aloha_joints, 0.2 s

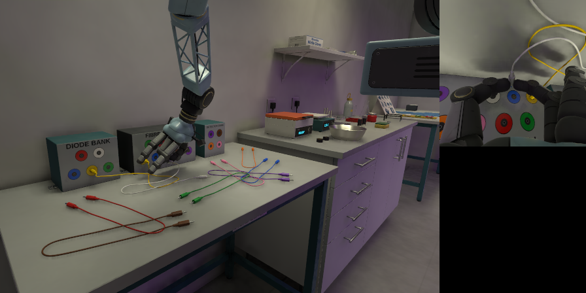R joints -42 76 -50 101 -63 -46 7, 813 109 44, 40 17 -90, -16 98 11, 4, tips 0 -17 159, 30 110 169, 0 11 160, -30 106 170. Torso joints 709. Camera 67 702 330, 62 -74 -24, -76 -65 2
[-0.736, 1.323, -0.866, 1.770, -1.106, -0.805, 0.125, 0.03, 0.000, -0.017, 0.159, 0.030, 0.110, 0.169, 0.000, 0.011, 0.160, -0.030, 0.106, 0.170, 0.709]

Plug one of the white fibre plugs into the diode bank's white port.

[-0.757, 1.238, -0.836, 1.818, -1.126, -0.847, 0.203, 0.00, 0.000, 0.003, 0.146, 0.030, 0.106, 0.171, 0.000, -0.018, 0.139, -0.030, 0.098, 0.175, 0.708]
